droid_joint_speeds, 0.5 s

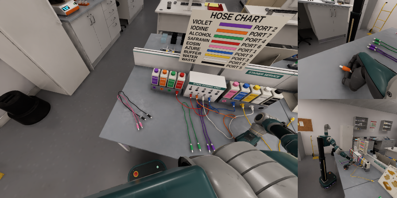R joints -32 64 6 53 93 -98 -133, 57 -584 813, -45 -6 -89, -10 99 -2, 2, tips 19 35 103, 19 60 104, 7 43 71, -10 40 63, -21 39 56. Torso joints 804. Base. Head -15 56. Camera 119 -24 1513, 54 -14 -83, -26 -97 0

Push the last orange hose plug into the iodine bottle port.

[-0.05, 0.01, 0.03, 0.03, 0.02, 0.00, 0.01, 0.92, -0.001, -0.014, 0.007, -0.003, 0.011, 0.006, 0.001, 0.000, 0.002, -0.002, 0.000, 0.002, -0.001, 0.002, -0.001, 0.000, 0.000, 0.000, 0.000, 0.00, 0.00]
